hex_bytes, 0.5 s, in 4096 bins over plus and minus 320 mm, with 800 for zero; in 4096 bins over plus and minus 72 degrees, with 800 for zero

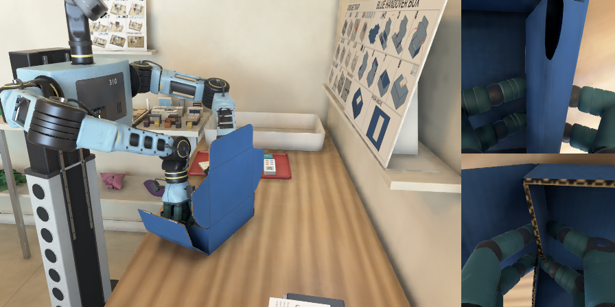R -127 543 876, 8 98 -18, 51 11 85, 0, tips 19 -1 129, 19 14 132, -19 6 129, -19 -8 129. L 5 588 1079, 5 99 9, 50 -11 86, 7, tips 19 8 105, 19 -16 108, -19 -17 109, -19 6 103. Base. Camera 592, 0 35 94, 100 -1 0

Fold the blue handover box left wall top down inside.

8028007FE800800800FFF8008008008008008008008008008008008007FF7F983F7FD8047FFFFF8007D97FF8008057EE8008017F28007DE7F1800801801
